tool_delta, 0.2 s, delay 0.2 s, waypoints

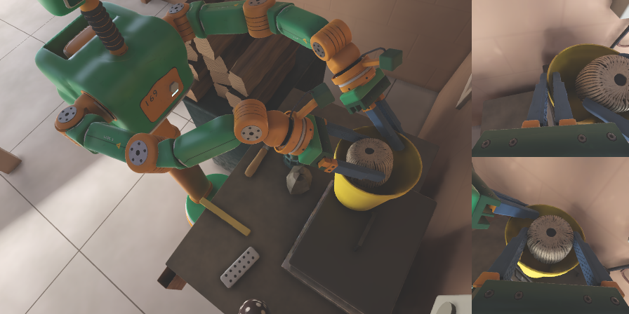R 167 462 223, 87 49 -9, 1 -20 -98, 71. L 237 487 264, 54 58 -62, -70 -10 -71, 8. Camera 870, -13 88 46, 99 15 0

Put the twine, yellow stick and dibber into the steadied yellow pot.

R490502514493499519495 L500500501499500501497
